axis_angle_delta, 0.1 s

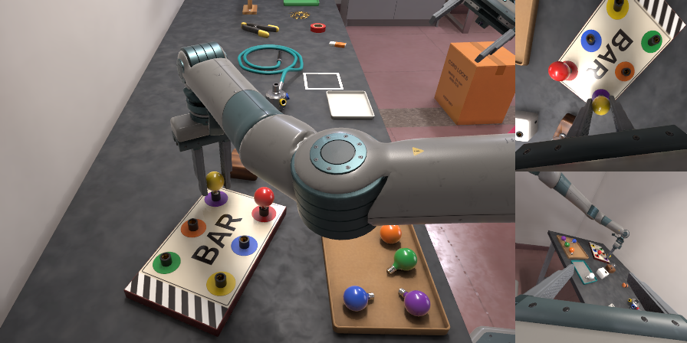R 603 -106 253, 0 97 -26, 91 11 41, 128. L 706 515 61, 0 0 -100, 22 98 0, 39. Camera 151 827 603, 62 -47 -63, -61 -79 -1

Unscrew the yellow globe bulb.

right position: 0.0 0.0 0.0; rotation: 0.44 -0.87 -0.24 0.1
left position: -0.1 0.0 0.0; rotation: 0.00 0.00 1.00 36.5; gripper: 3.2
